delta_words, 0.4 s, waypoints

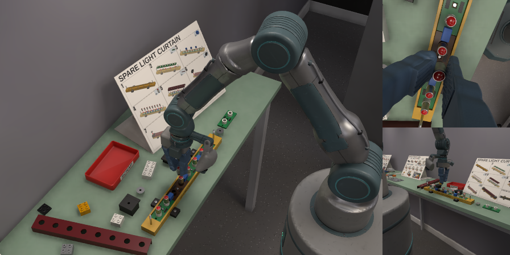R -31 1175 975, 0 100 0, 87 0 -50, 14. Base. Camera 1276, 0 71 70, 100 0 0

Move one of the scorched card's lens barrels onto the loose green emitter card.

R right 70 down 3 away 133 tipright 1 close 14 B500500500
